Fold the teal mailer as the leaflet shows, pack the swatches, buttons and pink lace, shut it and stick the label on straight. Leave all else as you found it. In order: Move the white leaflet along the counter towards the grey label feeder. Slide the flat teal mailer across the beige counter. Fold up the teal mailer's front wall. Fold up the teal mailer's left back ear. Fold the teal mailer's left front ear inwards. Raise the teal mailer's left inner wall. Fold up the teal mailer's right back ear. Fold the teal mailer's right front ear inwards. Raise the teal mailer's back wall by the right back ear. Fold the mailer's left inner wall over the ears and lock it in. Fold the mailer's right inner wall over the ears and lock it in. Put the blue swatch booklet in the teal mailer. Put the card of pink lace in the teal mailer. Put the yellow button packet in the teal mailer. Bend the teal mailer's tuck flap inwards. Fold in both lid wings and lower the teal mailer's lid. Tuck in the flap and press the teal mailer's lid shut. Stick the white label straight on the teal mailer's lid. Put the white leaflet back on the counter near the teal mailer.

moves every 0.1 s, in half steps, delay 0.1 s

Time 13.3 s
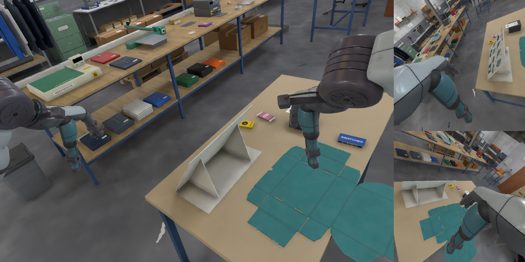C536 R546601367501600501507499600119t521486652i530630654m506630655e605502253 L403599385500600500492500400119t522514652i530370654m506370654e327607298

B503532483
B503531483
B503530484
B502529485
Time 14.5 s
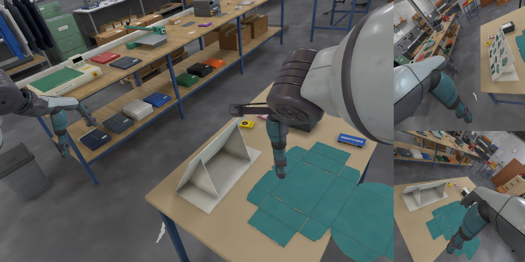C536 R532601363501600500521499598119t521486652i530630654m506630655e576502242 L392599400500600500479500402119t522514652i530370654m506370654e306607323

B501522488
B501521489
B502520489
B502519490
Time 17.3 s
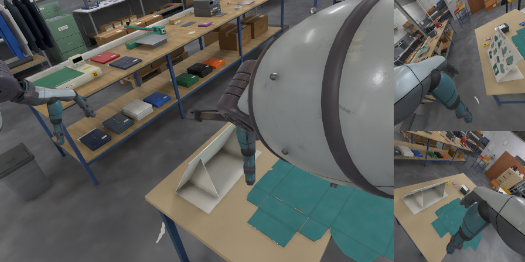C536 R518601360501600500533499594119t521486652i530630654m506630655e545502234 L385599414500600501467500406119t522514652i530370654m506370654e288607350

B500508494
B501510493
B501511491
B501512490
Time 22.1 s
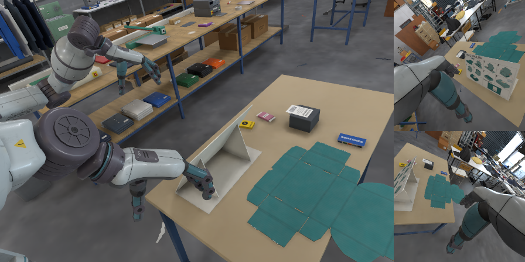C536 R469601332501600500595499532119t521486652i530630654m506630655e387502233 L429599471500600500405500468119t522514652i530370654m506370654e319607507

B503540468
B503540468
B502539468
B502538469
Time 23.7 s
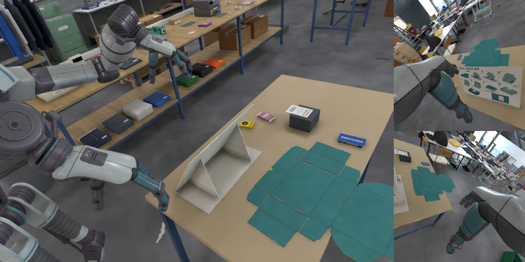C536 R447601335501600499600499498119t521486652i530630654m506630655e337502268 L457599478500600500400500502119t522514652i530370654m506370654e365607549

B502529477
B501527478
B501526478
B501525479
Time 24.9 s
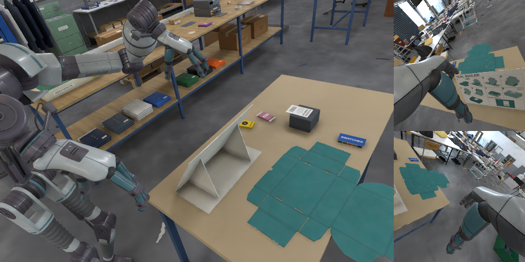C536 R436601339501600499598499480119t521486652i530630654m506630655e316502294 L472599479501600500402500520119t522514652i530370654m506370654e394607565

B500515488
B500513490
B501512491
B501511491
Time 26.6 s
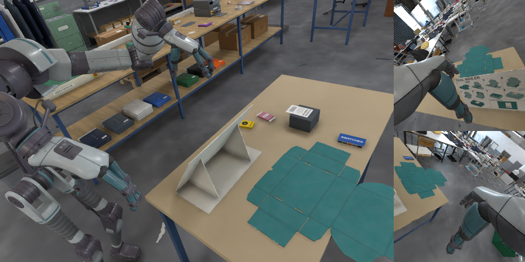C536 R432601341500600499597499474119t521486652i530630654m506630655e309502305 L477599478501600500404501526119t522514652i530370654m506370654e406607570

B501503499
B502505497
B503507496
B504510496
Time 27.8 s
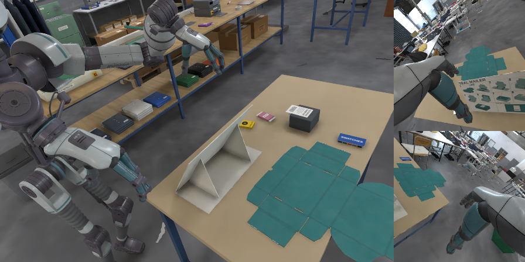C536 R438601348500600499595499469119t521486652i530630654m506630655e313502320 L490599483501600500405501531119t522514652i530370654m506370654e425607578

B512528487
B512530486
B513532486
B514533485
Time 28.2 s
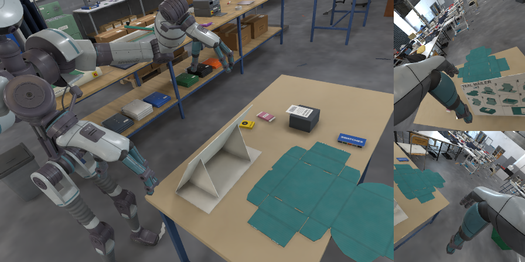C536 R442601353500600499594499465119t521486652i530630654m506630655e316502330 L499599485501600500406500535119t522514652i530370654m506370654e439607584

B514534485
B515535484
B515536483
B516537483
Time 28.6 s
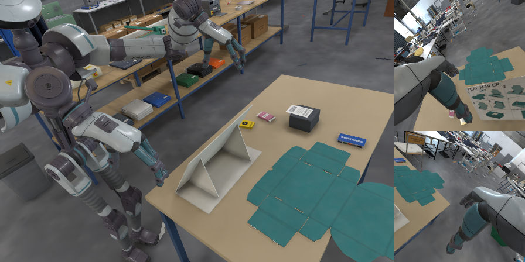C536 R448601359500600499592499460119t521486652i530630654m506630655e321502342 L511599488501600500408500540119t522514652i530370654m506370654e456607590

B516538483
B516539482
B516539482
B517539482
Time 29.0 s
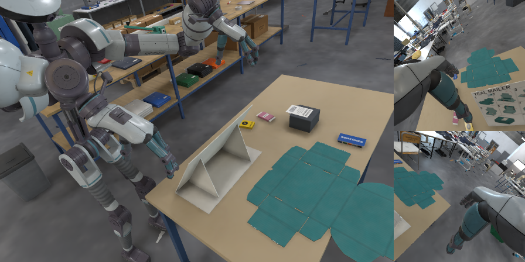C536 R454601365500600499590499456119t521486652i530630654m506630655e326502356 L525599491501600500410500545119t522514652i530370654m506370654e475607595

B517540482
B516540482
B516539482
B517539482
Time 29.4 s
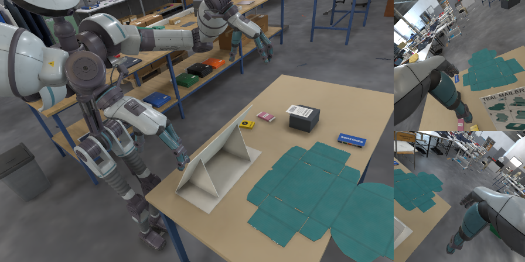C536 R461601371500600499587499451119t521486652i530630654m506630655e333502369 L538599493500600500413500549119t522514652i530370654m506370654e495607600

B517539482
B516539482
B516538483
B516537483
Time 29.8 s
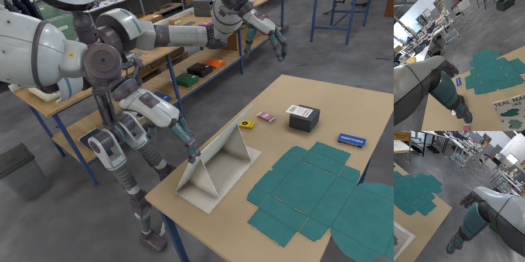C536 R467601376500600499585499447119t521486652i530630654m506630655e338502378 L550599494501600500416500554119t522514652i530370654m506370654e510607602

B515536484
B514535484
B514534484
B514533485
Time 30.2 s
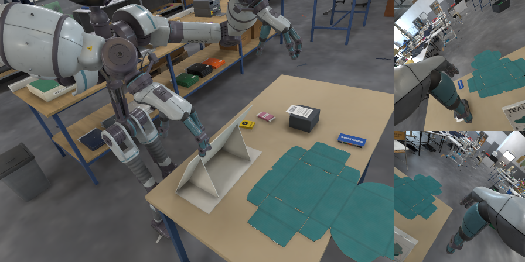C536 R474601381500600499582499442119t521486652i530630654m506630655e346502390 L563599495500600500418500558119t522514652i530370654m506370654e528607605

B513531486
B512530487
B512528487
B511527488
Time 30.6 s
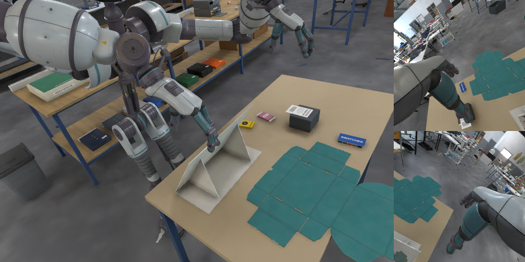C536 R481601386500600499579499438119t521486652i530630654m506630655e354502402 L576599495500600500421500562119t522514652i530370654m506370654e547607606

B510525488
B509523489
B509520491
B508518492
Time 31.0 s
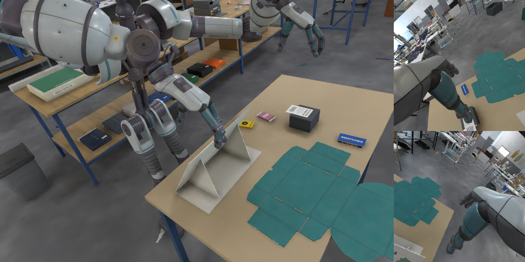C536 R485601388500600499577499436119t521486652i530630654m506630655e358502407 L583599494500600500423500564119t522514652i530370654m506370654e557607607

B507517492
B506515493
B505512495
B504510496
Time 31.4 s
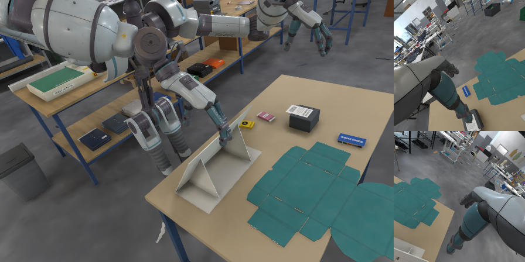C536 R489601390500600499575499434119t521486652i530630654m506630655e362502412 L589599493500600500425500566119t522514652i530370654m506370654e566607607

B503508496
B502505497
hold
hold
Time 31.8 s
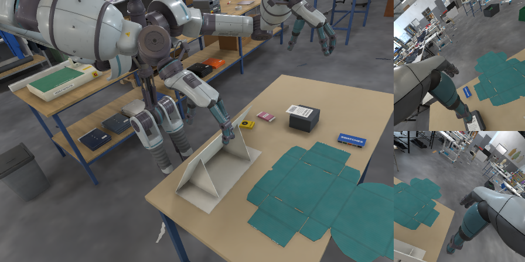C536 R491601391500600499575499433119t521486652i530630654m506630655e364502414 L592599493500600500426500567119t522514652i530370654m506370654e570607607

hold
L477508488502500501500
L452520475t500495501i500503501m500502500
L431530464503500504500t500499500i500501500m500501500
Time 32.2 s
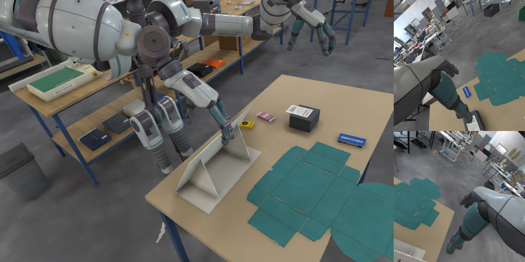C536 R490601391500600499575499433119t521486652i530630654m506630655e364502414 L590599492500600500426500567119t522514652i530370654m506370654e570607606

L418534458504498505500t500497501i500504501m500505500
L413536455t500495500i500505500m500505500e504504457
L411534454503500504500t500492501i500508500m500506500e508486463
L412534457504500505500i500505500m500507500e510474463
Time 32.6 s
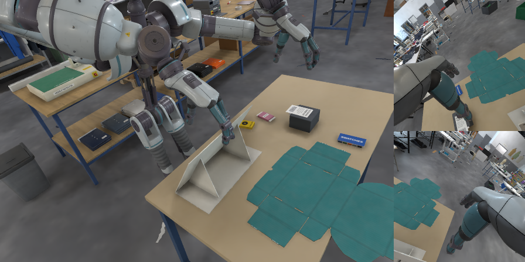C536 R490601391500600499574499433119t521486652i530630654m506630655e364502414 L571608482498600503425497566111t522507653i530377655m506375654e570610595

L412534457504500505500t499495500i500505500m500506500e509474457
L413536455504498506500t500496500i500506500m500507500e509476453
L413536455t500495500i500507500m500506500e507476447
L413536455503500504500t500493500i500505500m500508500e509472444
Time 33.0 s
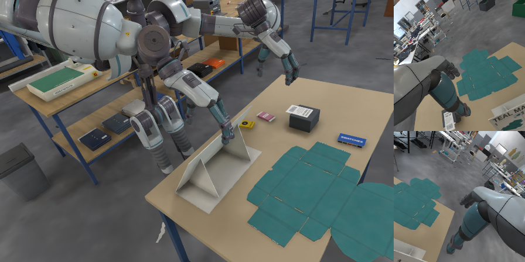C536 R490601391500600499575499433119t521486652i530630654m506630655e364502414 L553614474495600505425493565098t521501653i530383655m506382654e572605587

L413534455504500506500i500506500e505472437
L413534455t500493500i500505500m500507500e501472433
L412534457503500504500t500492500i500506500m500506500e498470429
L412536457504500505500t500490500i500505500m500508500e496466424
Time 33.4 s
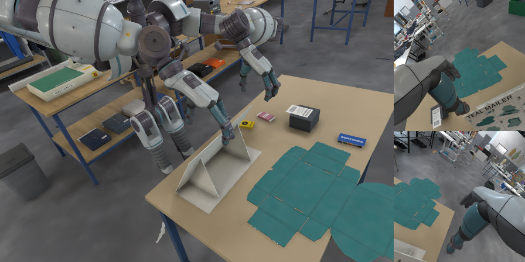C536 R490601391500600499575499433119t521486652i530630654m506630655e364502414 L532623463492599508425489565081t522493653i530392654m506392654e573598569

L413536455504498506500t500490500i500506500e489476420
L415534456502498505500t500491500i500508500m500505500e486474418
L418532458503500504500t500497500m500505500e480486420
L432528465503500504500t500498500i500505500m500505500e480500434
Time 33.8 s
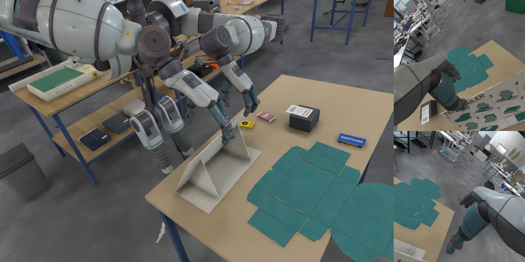C536 R490601391500600499574499433119t521486652i530630654m506630655e364502414 L512631453489599510424485563062t522481653i530400655m506399654e569592551

L452520475t500498500i500505500m500505500e485494454
L476510490t500497500i500505500m500505500e494490477
L494500499t500500499i500501500m500501500e500494496
Lt500493499i500504499m500502499
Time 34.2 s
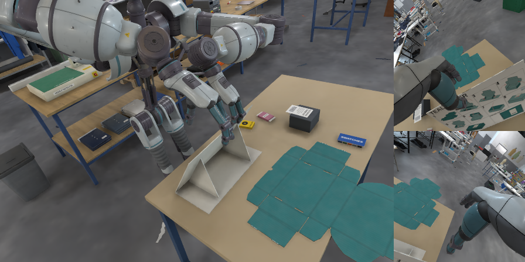C536 R490601391500600499574499433119t521486652i530630654m506630655e364502414 L503635449488599511424483563054t522480653i530406655m506405654e567591544

Lt500499500i500501500m500501500
L498506499t500498500i500502500
L491526500i500500501
L486548502t500497500i500503500m500504500
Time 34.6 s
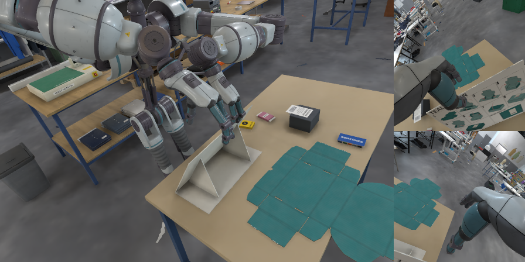C536 R490601391500600499575499433119t521486652i530630654m506630655e364502414 L503635449487599511424483563050t522477653i529408654m506406654e567591544

L485558503t500496500i500505500m500505500
L489554503t500495500i500507500m500506500
L494550504t500493500m500507500e495522504
L496542503t500492500i500505500m500505500e497516505
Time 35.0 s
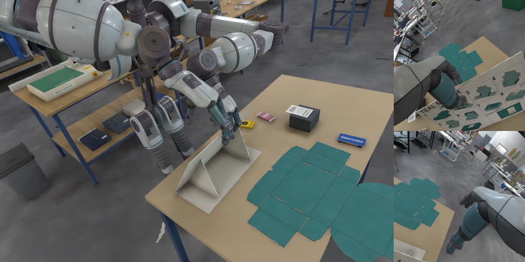C536 R490601391500600499575499433119t521486652i530630654m506630655e364502414 L500648450487599511425483563039t522472653i529414655m506412654e566599544

L496524503t500497500i500505500m500505500
L497508501t500497500m500504500
L500500500m500501500
Lt500491498i500506498m500503499
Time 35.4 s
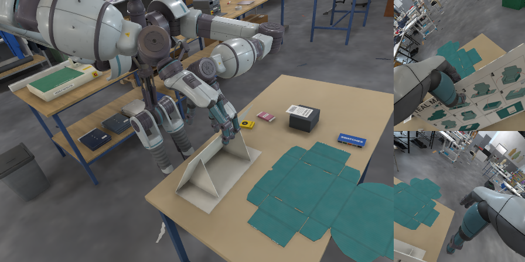C536 R490601391500600499575499433119t521486652i530630654m506630655e364502414 L500652450487599511424483563029t522467653i529419655m506418654e565601545

Lt499499500i500502500m500502500
Lt499498500i500504500m500504500
Lt500499501m500504501
Li500504500m500504500
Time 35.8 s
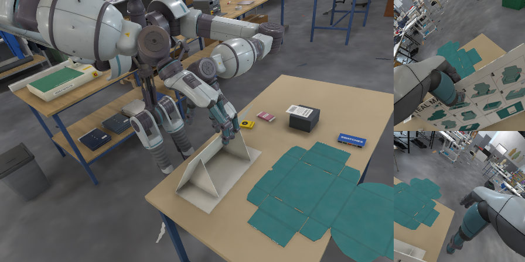C536 R490601391500600499575499433119t521486652i530630654m506630655e364502414 L500652450487599511424483563022t521463653i529422654m506421654e566601545

Lt500497500i500504500m500505500
Lt500496500i500504500m500505500
Lt500496500i500504500m500505500
Lt500496500i501500500m500505500
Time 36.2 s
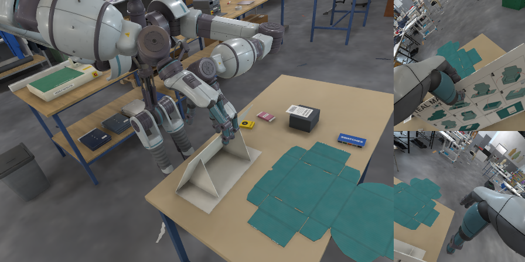C536 R490601391500600499575499433119t521486652i530630654m506630655e364502414 L500652450487599511424483563013t522460653i529427655m506426655e566601545

Lt500496500m500506500
Lt500496500i500498500m500500499
Lt500496500m500499499
Lt500496500
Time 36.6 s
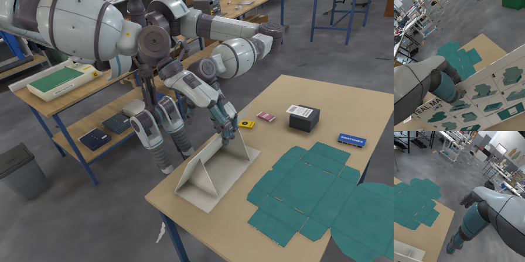C536 R490601391500600499575499433119t521486652i530630654m506630655e364502414 L500652450487599511424483563006t522454653i530427655m506431654e566601545

Lt500498500
Lt500493497i500505498m500502499
Lt501485494i500511496m500505498
Lt502479492i500514495m500508497
Lt502482493
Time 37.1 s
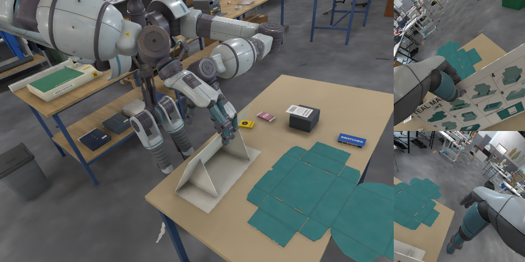C536 R490601391500600499575499433119t521486652i530630654m506630655e364502414 L500652450487599511425483563000t522450652i530430653m506430654e566601545

hold
Lt502482493m500508497
hold
hold
L486492511
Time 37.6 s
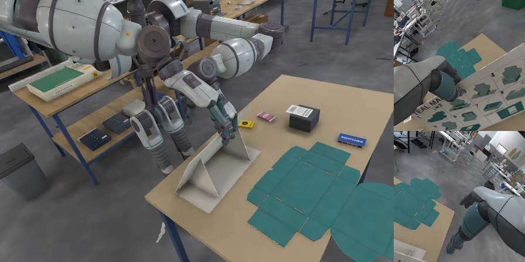C536 R490601391500600499575499433119t521486652i530630654m506630655e364502414 L500652450487599511425483563000t522449652i530431653m505431654e566601545

L472482524
L464478531e500490491
L461476532e502470487
L461480532e502452483
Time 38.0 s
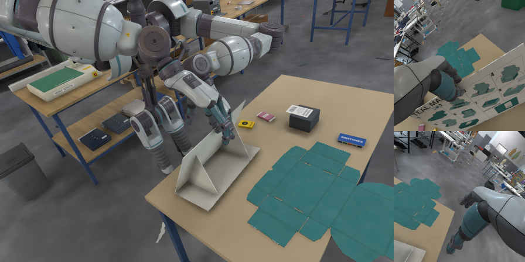C536 R490601391500600499575499433119t521486652i530630654m506630655e364502414 L493648456487599511425483563000t522449652i530431653m505432654e566598543

L464480531501500498500e503442481
L467472528e502436479
L475458523498500499500e503422481
L485440512e503412486
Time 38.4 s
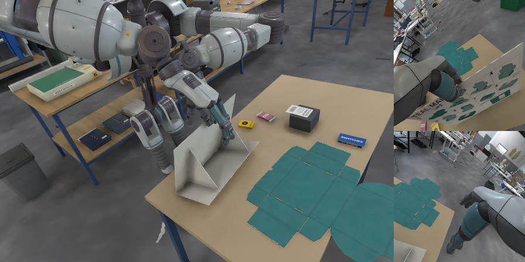C536 R490601391500600499575499433119t521486652i530630654m506630655e364502414 L486643462488599510424484564000t522450652i530431653m505432654e566588540

L494428504500500500500e499420493
L500422500e496408498
L503422499501500498500e496408503
L506424505501498498500e499432511
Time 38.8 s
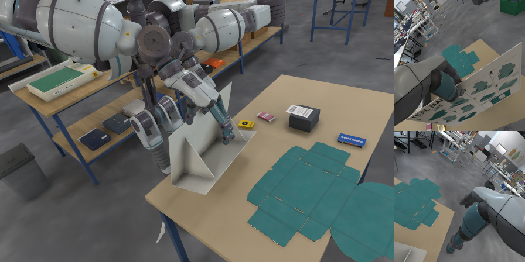C536 R490601391500600499575499433119t521486652i530630654m506630655e364502414 L485626463489599509424486564000t522450652i530431653m505432654e566565539

L513430514e503452524
L538450535500496500500e518472557
L563472557500492500500e530490590
L576486571500488500500i499511496m501507496e534502610
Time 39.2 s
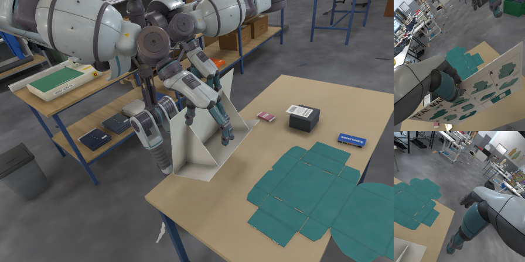C536 R490602390500600499575500433119t521486652i530630654m506630655e364502414 L493615470489599508422486561000t522450652i530431653m505432654e570558551

L579494574500488500500e529506618
L579498574502490501500e524508625
L578498572502490501500e516508627
L576496571501488498500e509510626
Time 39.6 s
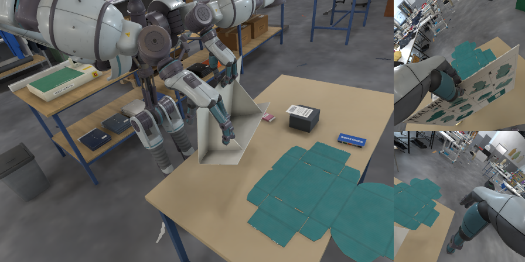C536 R491601391500600499575499433119t521486652i530630654m506630655e364502414 L508615484488599508418486555000t522450652i529431653m506433653e574559571

L576496571501488498500e500510626
L578498572500490500500e491512630
L580498572500490500500e484514631
L579498574501488498500e478514626
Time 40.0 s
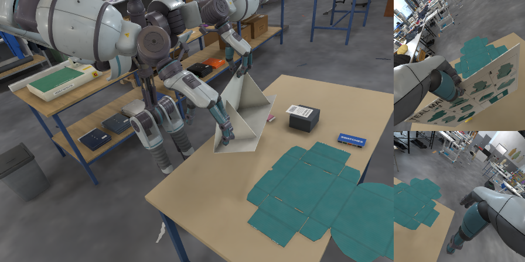C536 R490601391500600499575499433119t521486652i530630654m506630655e364502414 L527614502488599506413486547000t522450652i529431653m506433653e574563608

L577496573501488498500e470514620
L575496572500490500500e461514619
L575498572502490501500e458514613
L575498572501488498500
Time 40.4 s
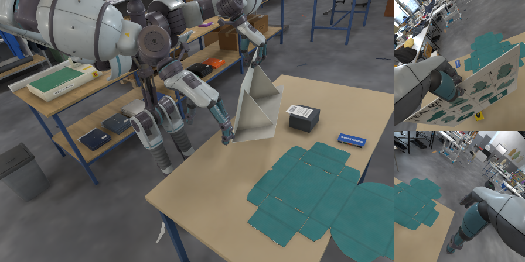C536 R490601391500600499575499433119t521486652i530630654m506630655e364502414 L542614516487599505410486540000t522450652i529431653m506433653e568566628

L577498573501488498500
L578496572500488500500
L578498572500488500500
L578498572501490498500
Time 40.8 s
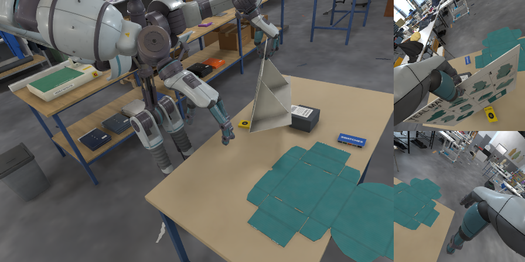C536 R490601391500600499575499433119t521486652i530630654m506630655e364502414 L561614534486599504406486531000t522450652i529431653m506433653e554570654

L579496570501490498500
L581496566501486498500
L584498564501484498500
L588500556500484500500
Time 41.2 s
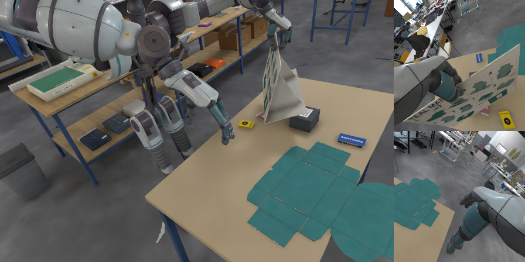C536 R490601391500600499575499433119t521486652i530630654m506630655e364502414 L577613547486599504404486523000t522450652i529431653m506433653e547572664

L584498547498486499500
L551498528501490498500
L516498508501496498500
hold
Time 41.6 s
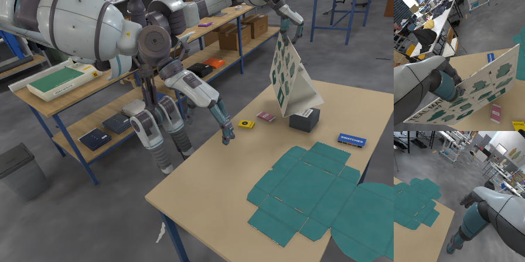C536 R491601391500600499575499433119t521486652i530630654m506630655e364502414 L591614556486599502402485514000t522450652i529431653m506433653e542572669

hold
hold
Lt501481493m500506498
L519498507500496500500
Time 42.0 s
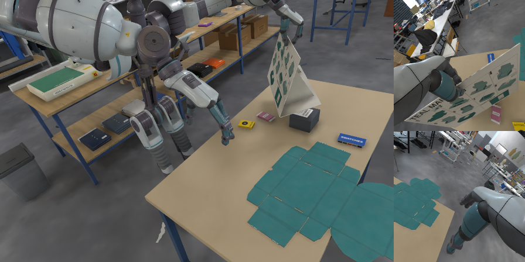C536 R490601391500600499575499433119t521486652i530630654m506630655e364502414 L591613556486599502402486515000t522450652i529431653m506433653e542572669

L552498522500490500500
L577500530500486500500
L584500530500482500500
L586500526501480498500
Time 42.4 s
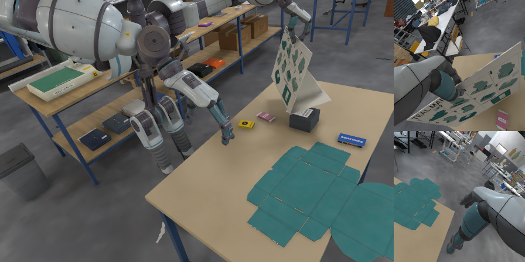C536 R490601391500600499575499433119t521486652i530630654m506630655e364502414 L605614561485599501401485505000t522450652i529431653m505432654e543572668

L586500522501480498500
L585500519499480497500
L587498515499480497500
L587498515501480498500
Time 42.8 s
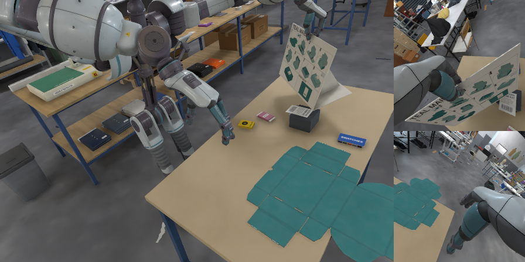C536 R490601391500600499575499433119t521486652i530630654m506630655e364502414 L622614565486599498401486492000t522450652i529431653m505433654e547572665

L587500515501480498500e530494464
L587502515501480498500e527492465
L587500515501480498500e530494459
L571508512501482498500
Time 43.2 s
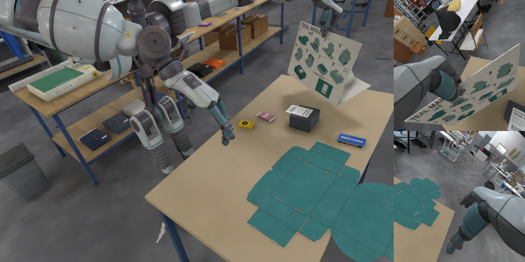C536 R490601391500600499575499433119t521486652i530630654m506630655e364502414 L641615569485599497404485477000t522450652i529431653m505433654e553572657

L547522509501488498500
L525530504499494497500
L510534503
L502538501500500500500
